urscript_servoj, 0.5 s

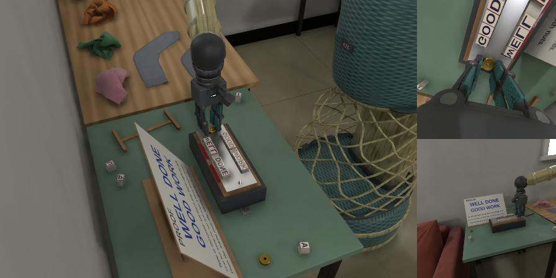R joints 107 18 74 98 104 77 -20, 702 101 86, 1 1 -100, 99 11 1, 25. Torso joints 487. Camera 973 863 822, -24 -67 -70, -94 35 -2
servoj([1.8618, 0.3157, 1.2959, 1.7179, 1.8171, 1.3501, -0.3447])
rq_move(198)
set_torso([0.487])

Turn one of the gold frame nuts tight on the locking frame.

servoj([1.9292, 0.2938, 1.2187, 1.7371, 1.8775, 1.2770, 0.6702])
rq_move(216)
